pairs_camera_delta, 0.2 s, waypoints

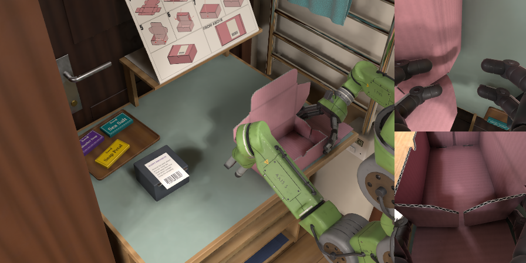R 344 12 1536, -68 73 1, -59 -55 59, 126, tips 18 -80 140, 18 73 144, -18 74 144, -18 -73 146. L 143 71 1402, 4 21 98, -70 70 -13, 54, tips 19 31 132, 18 -39 128, -18 -30 131, -18 30 131. Base. Camera 1140, -4 -71 -71

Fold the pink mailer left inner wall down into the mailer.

R: position x=+0 y=+3 z=+1 rotation rx=+0.3 ry=+0.1 rz=+0.3 thumb thumb_x=+0 thumb_y=-1 thumb_z=+3 index index_x=+0 index_y=+7 index_z=-2 middle middle_x=+0 middle_y=+7 middle_z=-1 ring ring_x=+0 ring_y=-8 ring_z=-3 | L: position x=+12 y=-14 z=+18 rotation rx=+7.9 ry=-6.3 rz=+0.1 grip=+1 thumb thumb_x=+0 thumb_y=+0 thumb_z=-1 index index_x=+0 index_y=+0 index_z=+2 middle middle_x=+0 middle_y=+0 middle_z=+0 ring ring_x=+0 ring_y=+0 ring_z=+0 | base forward=+0 left=+0 turn_left=+0.0
